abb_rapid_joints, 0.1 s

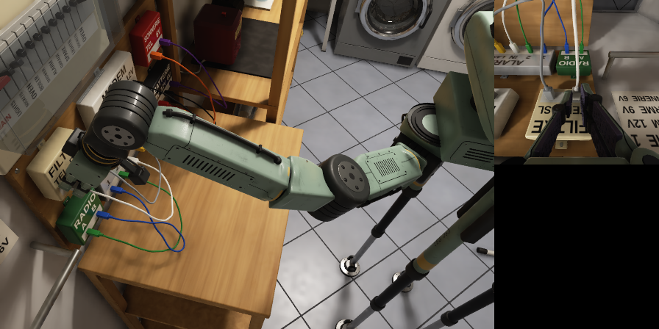R joints -55 110 70 43 -95 -85 7, 888 336 321, 56 0 -83, 0 100 0, 14. Torso joints 599. Base. Camera 540 638 873, 9 -60 -79, -97 -22 6
MoveAbsJ [-55.1,110.2,69.9,43.0,-94.7,-84.5,7.2], vmax, fine, tool0;
g_MoveTo 13.8;
Set_torso [598.9];
Set_base [0.0,0.0,0.0];

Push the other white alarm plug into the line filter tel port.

MoveAbsJ [-56.2,110.3,70.1,44.9,-95.0,-83.4,6.2], vmax, fine, tool0;
g_MoveTo 29.2;
Set_base [0.1,0.0,0.0];
